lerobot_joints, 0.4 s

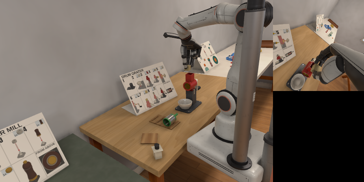R joints 11 -14 115 -55 77 51, 473 -184 1123, 1 4 -100, 29 -96 -3, 26, tips 21 39 176, 34 87 178, 9 87 178, -14 60 80, -31 59 73. Torso joints 478. Base. Camera -344 793 1480, 77 -52 -37, -59 -80 -11
{"j1.pos": 11.5, "j2.pos": -14.5, "j3.pos": 114.5, "j4.pos": -55.2, "j5.pos": 76.8, "j6.pos": 51.0, "grip.pos": 19, "thumb_x.pos": 21.4, "thumb_y.pos": 39.4, "thumb_z.pos": 176.5, "index_x.pos": 33.9, "index_y.pos": 87.3, "index_z.pos": 177.8, "middle_x.pos": 8.8, "middle_y.pos": 86.5, "middle_z.pos": 177.9, "ring_x.pos": -14.5, "ring_y.pos": 60.3, "ring_z.pos": 79.9, "little_x.pos": -31.3, "little_y.pos": 59.2, "little_z.pos": 72.6, "t1.pos": 478.5, "forward.pos": 0.0, "left.pos": 0.0, "turn_left.pos": 0.0}

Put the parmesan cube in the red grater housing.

{"j1.pos": 14.1, "j2.pos": -11.2, "j3.pos": 115.3, "j4.pos": -57.3, "j5.pos": 73.6, "j6.pos": 57.1, "grip.pos": 8, "thumb_x.pos": 22.6, "thumb_y.pos": 59.8, "thumb_z.pos": 171.3, "index_x.pos": 31.8, "index_y.pos": 77.1, "index_z.pos": 174.7, "middle_x.pos": 8.2, "middle_y.pos": 76.1, "middle_z.pos": 173.9, "ring_x.pos": -14.8, "ring_y.pos": 60.6, "ring_z.pos": 79.8, "little_x.pos": -30.8, "little_y.pos": 59.2, "little_z.pos": 72.5, "t1.pos": 478.5, "forward.pos": 0.0, "left.pos": 0.1, "turn_left.pos": 0.0}
